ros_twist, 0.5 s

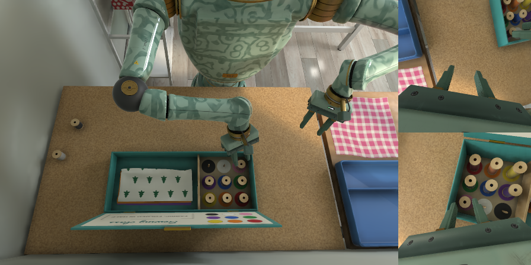R 497 18 73, 43 20 -88, 43 -90 1, 36. L 411 243 143, 34 -17 -93, -43 -90 1, 48. Base. Camera 706 -149 842, -37 3 -93, 1 100 3

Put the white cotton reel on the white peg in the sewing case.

right_twist: {linear: {x: -0.027, y: -0.068, z: 0.087}, angular: {x: 0.00, y: 0.00, z: -0.12}}
right_gripper: {position: 0.045}
left_twist: {linear: {x: 0.000, y: 0.000, z: 0.000}, angular: {x: 0.00, y: 0.00, z: 0.00}}
left_gripper: {position: 0.048}
cmd_vel: {linear: {x: 0.000, y: 0.000}, angular: {z: 0.000}}
